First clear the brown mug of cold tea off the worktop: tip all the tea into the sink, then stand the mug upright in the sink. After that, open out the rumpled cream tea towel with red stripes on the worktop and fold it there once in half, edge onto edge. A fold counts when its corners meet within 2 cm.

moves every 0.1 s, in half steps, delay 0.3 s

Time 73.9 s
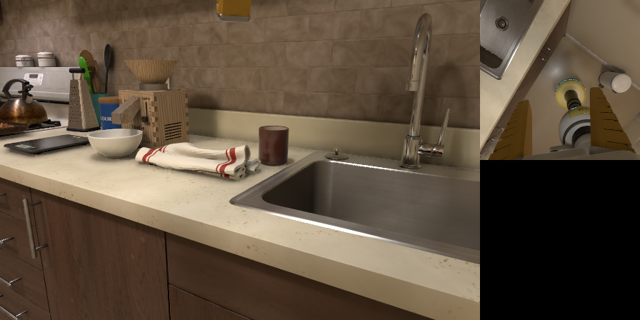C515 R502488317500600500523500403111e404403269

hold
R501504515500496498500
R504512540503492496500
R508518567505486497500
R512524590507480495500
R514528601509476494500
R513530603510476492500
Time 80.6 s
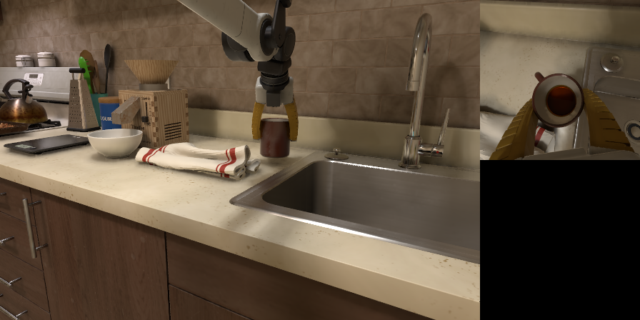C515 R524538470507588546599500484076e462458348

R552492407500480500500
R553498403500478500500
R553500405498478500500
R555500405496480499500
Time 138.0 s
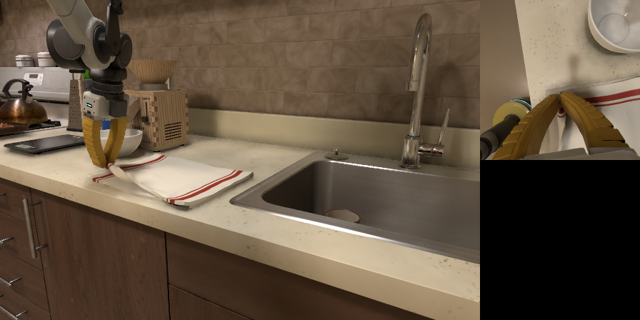C515 R420552441481598511550500587002e423432344

R500500500500500500537
hold
hold
hold
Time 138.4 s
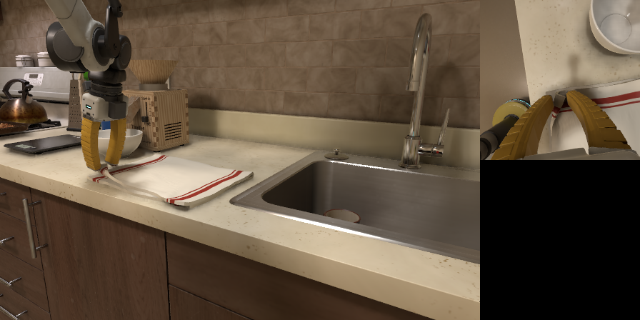C515 R419552441481598511550500587044e423432344

R491500484
R481500465
R478492459
R484480460
R500458469498500500500
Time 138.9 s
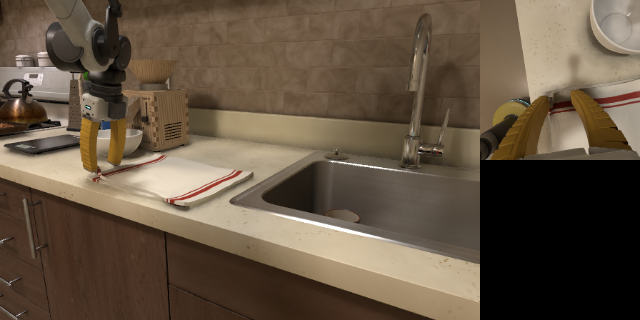C515 R418552439481598511550500586044e422430342

R517436475
R544434476498500498500
R568442475497500495540
R585452477495502493540
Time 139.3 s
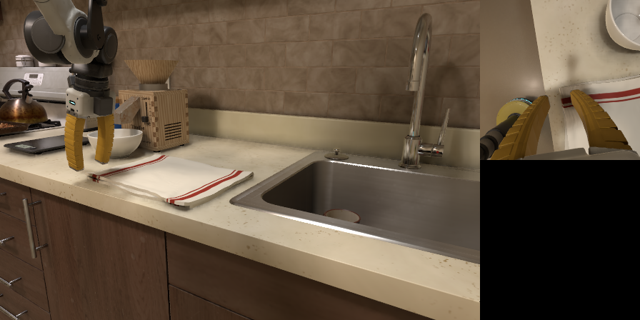C515 R416546431482598510550500586044e421423334

R591456476495502493540
R593458475495502493540
R593458475497502493540
R593458476497502493540
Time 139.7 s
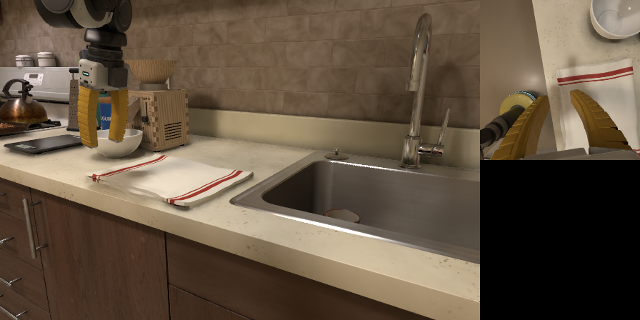C515 R432533426485599508551500586044e426417326

R587460475495502493536
R572468480495502493500
R550478486
R526488493
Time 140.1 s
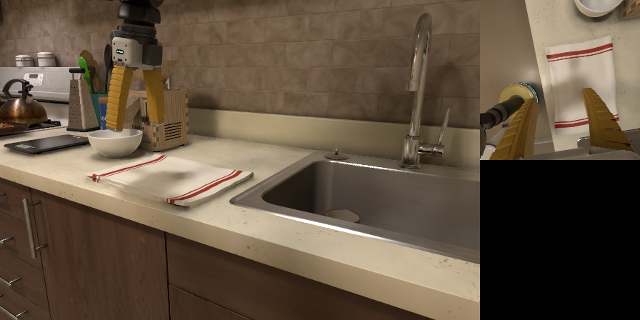C515 R452524420490599506552500585097e431415321

hold
hold
hold
R500500500
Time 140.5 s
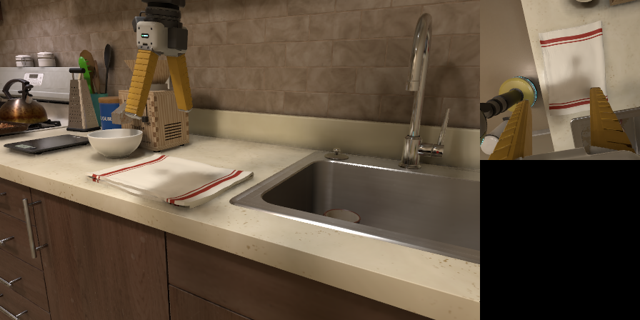C515 R461520417492600505553500585111e432414319

hold
hold
hold
hold
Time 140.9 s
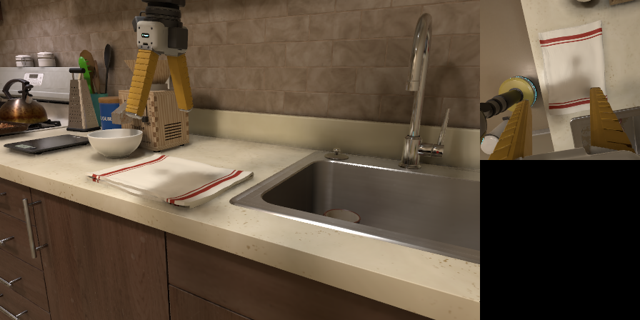C515 R461520417492600505553500585111e432414319

hold
hold
hold
hold
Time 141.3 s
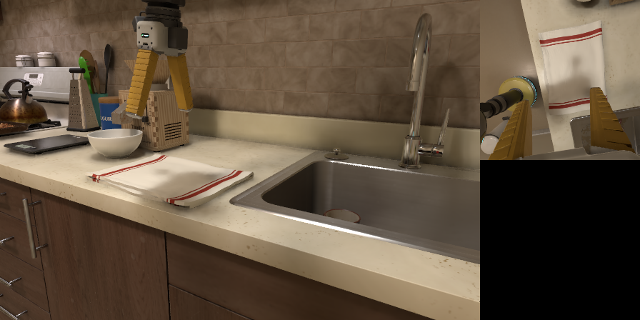C515 R461520418492600505553500585111e432414319

hold
hold
hold
hold
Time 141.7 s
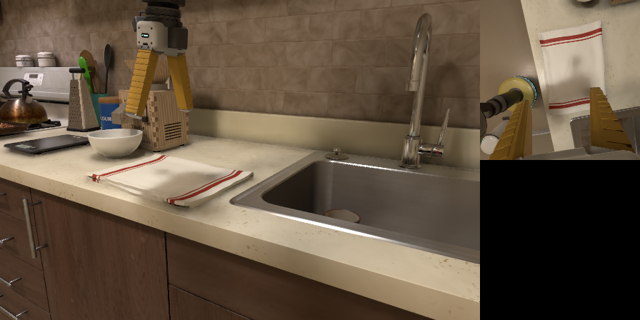C515 R461520418492600505553500585111e432414319

done
